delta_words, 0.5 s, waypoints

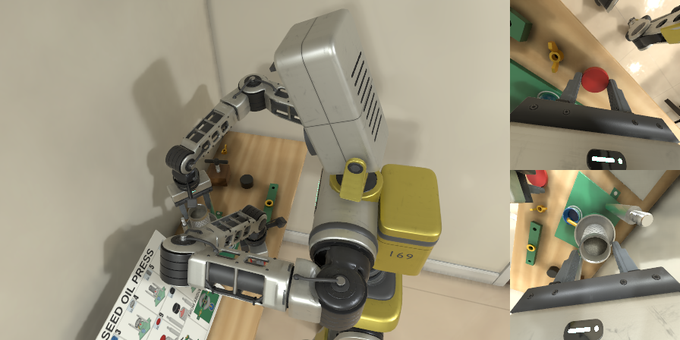R -234 868 653, 0 100 0, -88 0 -48, 60. L -64 1014 567, 0 100 0, 24 0 -97, 48. Base. Camera 1049, -5 74 68, 100 7 0

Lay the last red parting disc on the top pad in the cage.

R right 0 tipaway 0 L up 12 tipaway 0 close 8 B500500500
